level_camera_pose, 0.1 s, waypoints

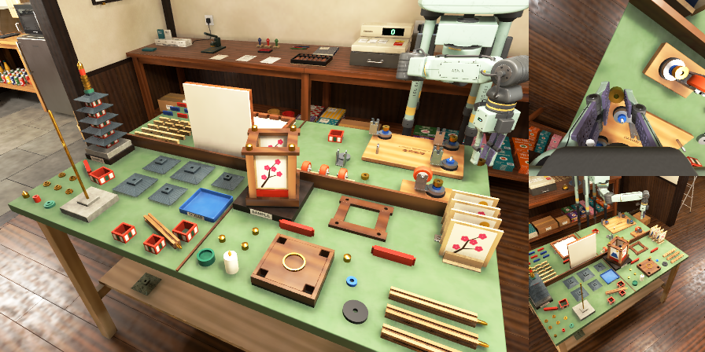R 595 523 820, 0 100 0, -100 0 -5, 23. Base. Camera 642, -3 56 83, 100 5 0
R649631455500600500400500495023 B500500500

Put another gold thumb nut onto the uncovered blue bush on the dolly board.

R648629465500600500420500440014
